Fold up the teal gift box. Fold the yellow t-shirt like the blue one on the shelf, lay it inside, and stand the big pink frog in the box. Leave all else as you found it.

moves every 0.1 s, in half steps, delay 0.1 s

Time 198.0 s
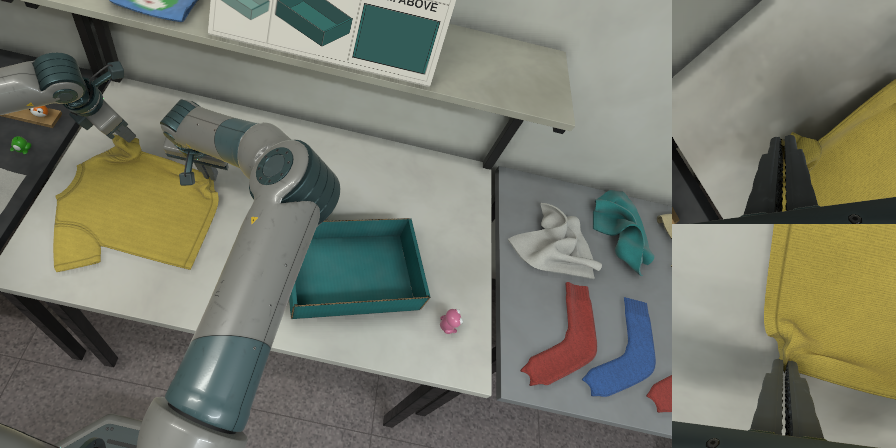C557 R459738424507595531402501519005e504635346 L411728439518592535574511434004e326671374

R496488478522500496500e515490492 L491484444514502496500
R496492478522500496500e517498493 L491492444514502496500
R496496478522500496500e515502495 L491498444513500498500
R496498478521500494500e515510498 L491504444513500498500
R497502479521500494500e514516499 L492510445513500498500
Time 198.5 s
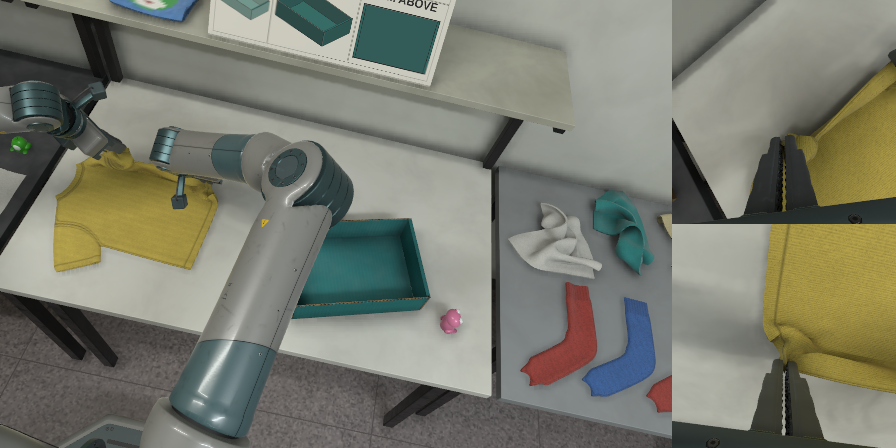C557 R458736420510588546402501519005e508632343 L409726428521587545574516435004e315671370

R496502480520500496500e516524500 L492514448513500498500
R497506482520500496500e514530502 L492518451513500498500
R497506482520500496500e516536503 L493522457513500498500
R499508483520500496500e509534505 L493526459513500498500
R498508485520500496500e503528505 L495528464513500498500
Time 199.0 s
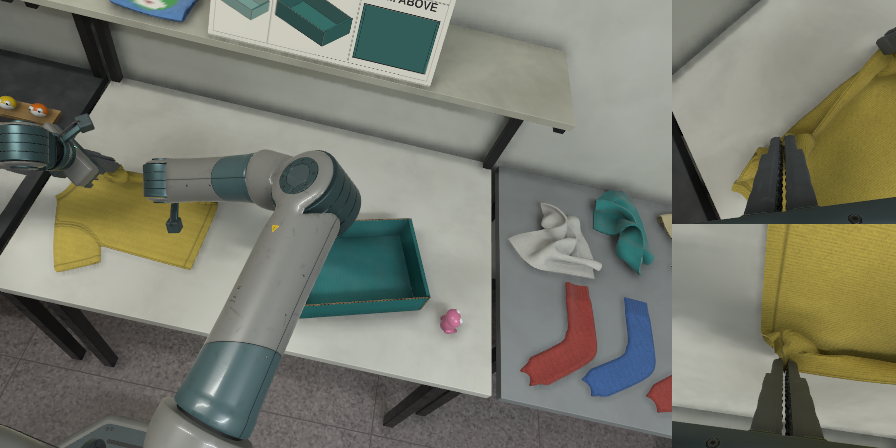C557 R457737416513580558402502519005e512636343 L407729418522582553574521437004e309675367

R498508487520500496500 L495528466513500498500
R496508489518500497500 L495528472513500498500
R499510489517500496500 L496528478510500498500
R499510492515500498500 L497528482510500498500
R501510493514500496500 L498526485510500498500
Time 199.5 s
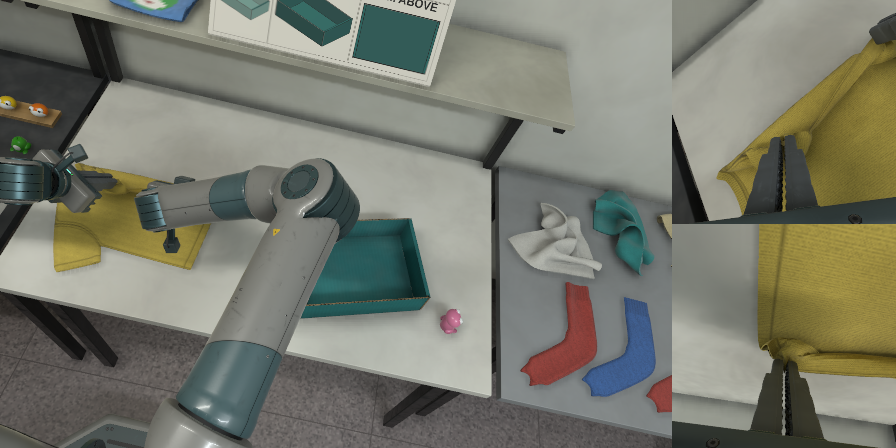C557 R457739413515571568402502519005e512642344 L406736412524576560575525439004e305682364

R500508494513500498500 L499524486
R498506493511500496500 L499520489507500498500
R500504494510500498500 L499518492506500500500
hold
L500504497503500500500
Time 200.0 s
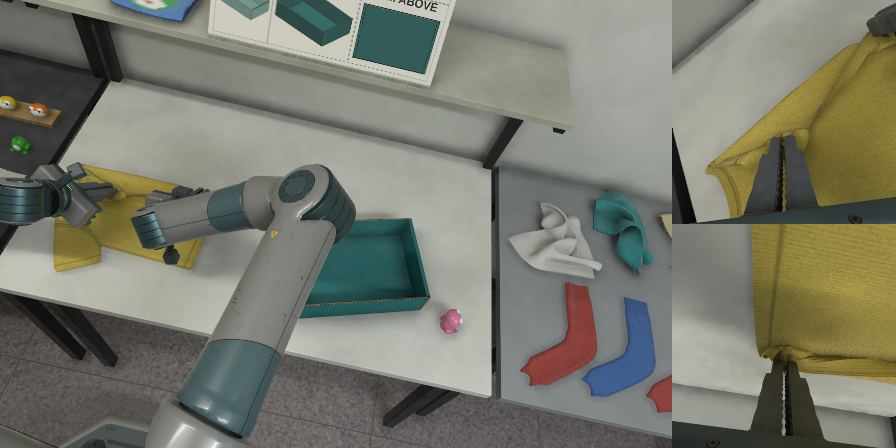C557 R456741413516565574402502519005e512647345 L405741410525573564575527440004e304687362

hold
L500498497
hold
L501498498
R500496500 L504492501
R499494502 L507484504
R496492505 L508476507
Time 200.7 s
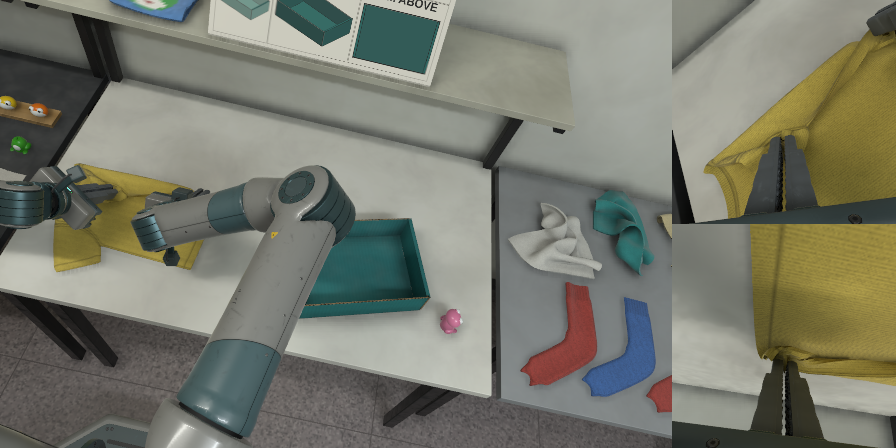C557 R456741413516564575402502519005e512647345 L405741410525572564575527440004e304688362

R496492505 L509474508
R496492507e489494504 L511474512
R498490509 L512474513
R498490509 L514474515
R501490508 L512474516e509480511
